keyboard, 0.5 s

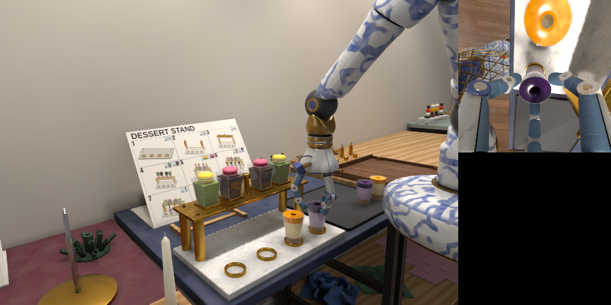R 210 308 735, -2 100 0, -26 0 97, 48, tips 0 -31 147, 27 16 147, -29 17 147. Base. Camera 399, -1 22 98, 100 4 0

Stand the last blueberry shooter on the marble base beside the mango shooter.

> r3 z14 thumb 0 -7 0 index 6 3 0 middle -5 3 0
